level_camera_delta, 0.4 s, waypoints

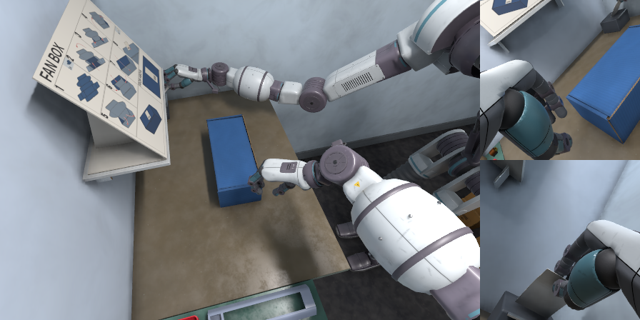R -355 697 980, -84 53 -13, -52 -85 -8, 0, tips 22 55 150, 30 69 154, 6 70 153. L 69 638 388, -20 98 7, 94 21 -28, 26, tips 21 -34 153, 30 -81 155, 5 -82 155. Base. Camera 846, -2 79 61, 100 3 0

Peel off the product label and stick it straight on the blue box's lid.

R532455475500500500500t503524489i498480491m500489494 L500500500500500500499t500500500 B500500500
